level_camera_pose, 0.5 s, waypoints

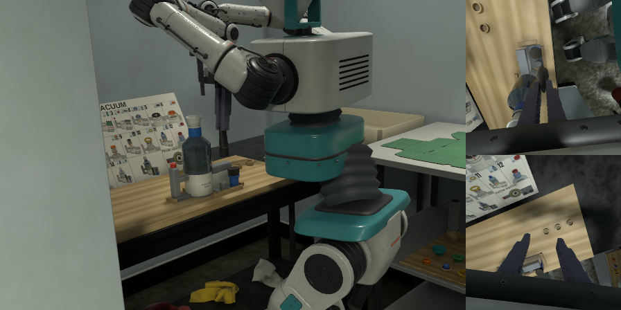R -81 221 1690, 0 100 0, 98 0 19, 52. L -46 290 1434, -9 99 -8, 65 -1 -76, 11. Base. Camera 512, -1 25 97, 100 6 0
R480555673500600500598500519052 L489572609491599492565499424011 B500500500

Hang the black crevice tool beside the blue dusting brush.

L488579609491599492565500424000
